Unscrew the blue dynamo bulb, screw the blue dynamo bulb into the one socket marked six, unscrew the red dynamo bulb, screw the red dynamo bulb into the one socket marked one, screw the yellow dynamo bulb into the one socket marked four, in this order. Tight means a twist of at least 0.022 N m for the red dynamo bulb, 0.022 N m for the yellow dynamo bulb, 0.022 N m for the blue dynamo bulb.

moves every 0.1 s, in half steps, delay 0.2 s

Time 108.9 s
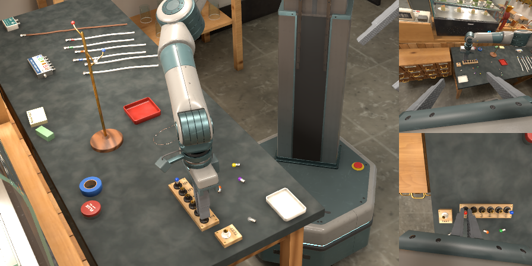C540 R480768491500600500474500597010e472680575 L577677505427568491465474590128e674686554

R496498505501640502500
R496498505501640502500
R496498505498640501500
R496498505498640501500
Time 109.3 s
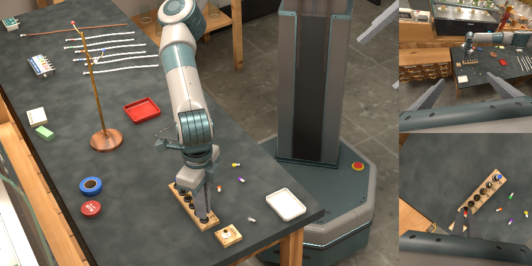C540 R480768491500600500554500584010e474680574 L577677506427568491465474590128e674686554

R496498505498640501500
R496498505501640502500
R496498505501640502500e520506498
R496498505501640502500
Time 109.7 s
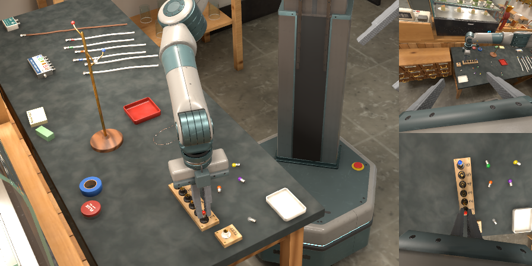C540 R480768491500600500599500516010e474681575 L577677506427568491465474590128e674686554

R496498505499640503500
R496498505499640503500
R496498505499640503500
R496498505500640500500
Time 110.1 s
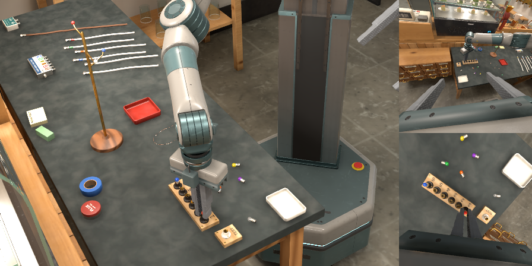C540 R481768491500600501578500437010e475682575 L577677505427568491465474590128e674686554

R496498505500640500500
R496498505500640500500
R494498506501640502500
R495498507501632502500
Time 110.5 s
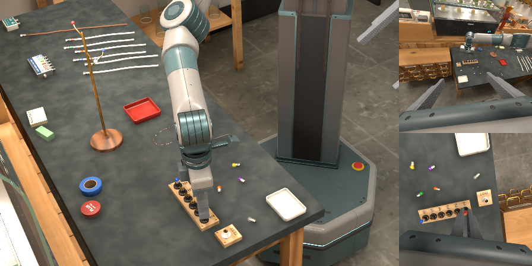C540 R481768491501600500505500400010e475683575 L577677505427568491465474590128e674686554

R495496507501592502500
R497496506501548502500
hold
hold
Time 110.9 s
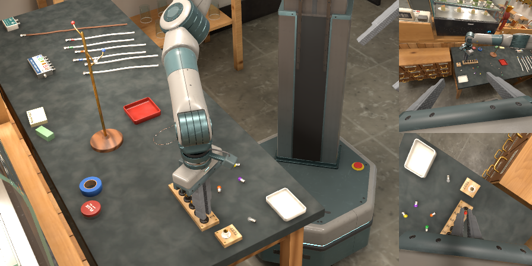C540 R480768491501600500435501424010e475684576 L577677505427568491465474590128e674686554

hold
R497496506500498500509
R495496507500488500500
R497496506500452500500e517500497
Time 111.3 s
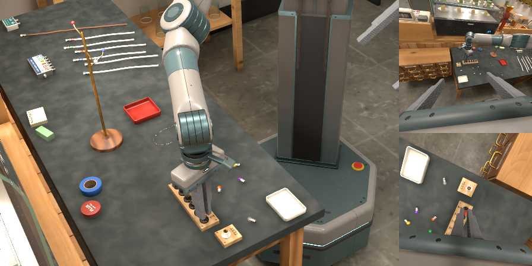C540 R481768491501600500430501429010e475684575 L577677505427568491465474590128e674686554

R500498504500410500500
R502498503500380500500
R500498504498368501500 L499498503
R498496505498364501500
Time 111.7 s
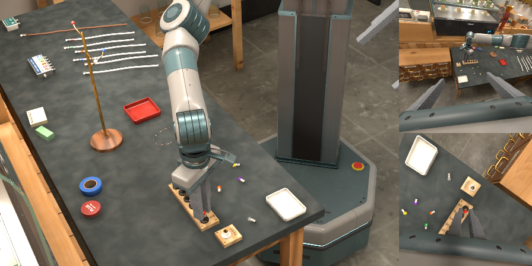C540 R480768492501600500449501414019e475684576 L577677506427568491465474590128e674686554

R498496505500362500500
R497496504500360500500
R499496503499360498500
R500498504499362498500
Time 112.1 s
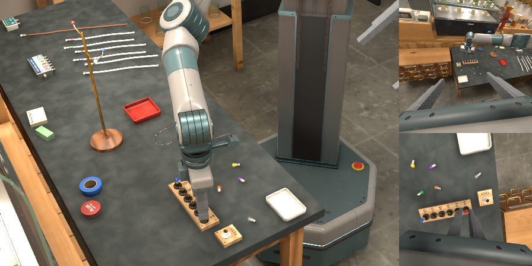C540 R480768492500600501527501404019e475683575 L577677506427568491465474590128e674686554

R498498505500362500500
R500498504500362500500
R498496505500362500500
R500496504499362498500
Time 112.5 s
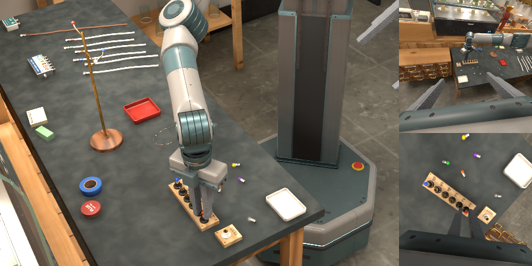C540 R480768491500600500590500456019e474682575 L577677505427568491465474590128e674686554

R498496505500362500500
R498496505500360500500
R498498505500360500500
R498498505502362499500
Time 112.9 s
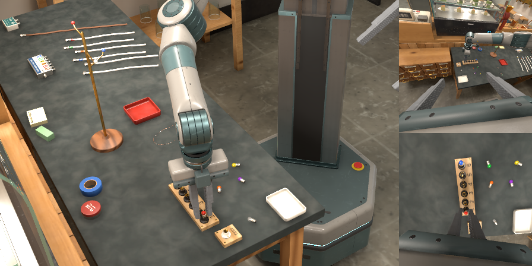C540 R480768491499600500593501537019e473681575 L577677506427568491465474590128e674686554

R500498504502362499500
R500496504500362500500
R500496504499362498500
R498496505499362498500
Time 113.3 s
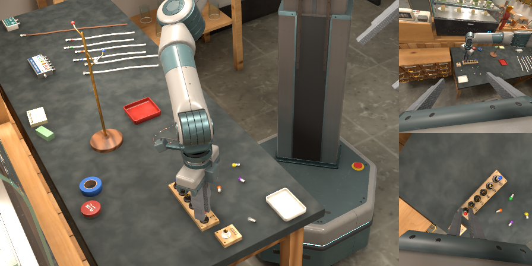C540 R480768492499600500535500594019e473680575 L577677506427568491465474590128e674686554

R498496505500362500500
R500496504500360500500
R500496504500368500500
R500498504500408500500
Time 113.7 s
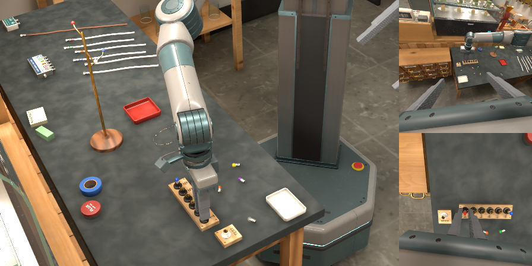C540 R480768492500600500454500589019e472679575 L577677506427568491465474590128e674686554

R498498505500452500500
hold
hold
R500498504
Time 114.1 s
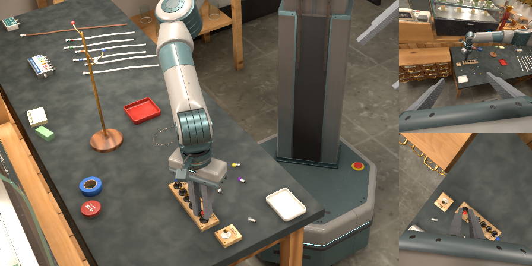C540 R480768491500600500411500546019e472678574 L577677506427568491465474590128e674686554

hold
hold
R500496504500500500497
hold
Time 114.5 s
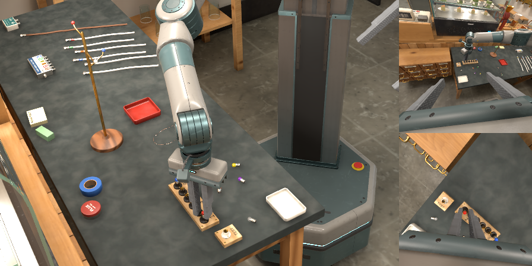C540 R480768491500600500411500545019e472678574 L577677506427568491465474590128e674686554

R498496505500500500497
R498498505
R498498505500500500497
hold
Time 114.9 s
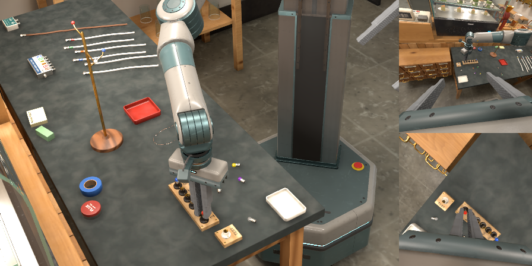C540 R480768491500600500411500545012e472678574 L577677506427568491465474590128e674686554

R497498506500508500497
R497498506500548500500
R497498506500592500500 L499498503
R497498506500624500500e515512498
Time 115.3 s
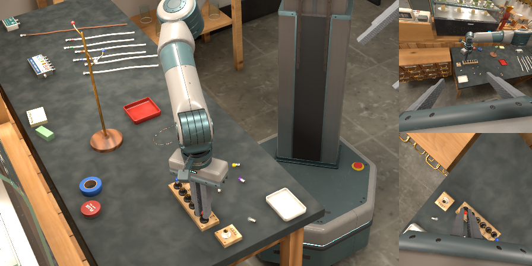C540 R480768491500600500411500546010e473678574 L577677506427568491465474590128e674686554

R497498506500636500500
R497498506500638500500
R497498506501638502500 L497496504
R497498506501640502500
